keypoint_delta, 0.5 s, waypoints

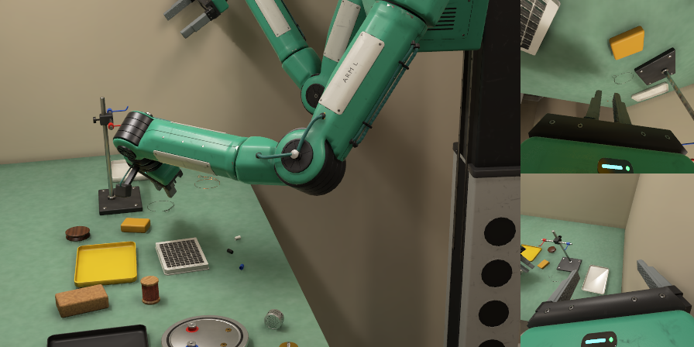R -211 409 2092, -80 55 -25, -41 -20 89, 110. L -218 674 1686, 14 77 62, -78 -30 55, 22. Camera 1610, -1 36 93, 100 3 0

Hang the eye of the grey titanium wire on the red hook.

R500500500500500500500500500 L488515573506534459518510473
